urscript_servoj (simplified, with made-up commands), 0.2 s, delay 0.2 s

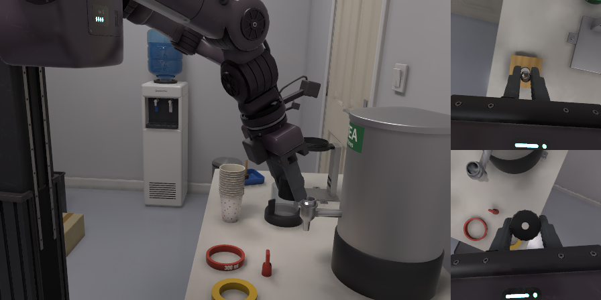R joints 91 58 -110 102 -46 -7 -82, 553 -221 248, 36 24 -90, 55 -84 0, 40. L joints 46 61 -68 56 -41 -7 -90, 561 548 108, 39 9 -92, 23 -97 0, 15. Torso joints 900. Base. Camera 528 -835 475, -14 96 -26, 99 15 3
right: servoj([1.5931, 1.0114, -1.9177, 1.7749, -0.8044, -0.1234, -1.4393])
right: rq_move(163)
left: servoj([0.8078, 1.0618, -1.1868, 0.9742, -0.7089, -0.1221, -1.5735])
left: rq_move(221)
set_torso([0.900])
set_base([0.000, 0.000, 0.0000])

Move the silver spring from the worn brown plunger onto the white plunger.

right: servoj([1.5930, 1.0105, -1.9177, 1.7729, -0.8043, -0.1224, -1.4397])
right: rq_move(185)
left: servoj([0.7802, 0.9626, -1.2122, 0.8242, -0.6343, -0.0784, -1.6195])
left: rq_move(232)
set_base([0.000, 0.000, -0.0001])
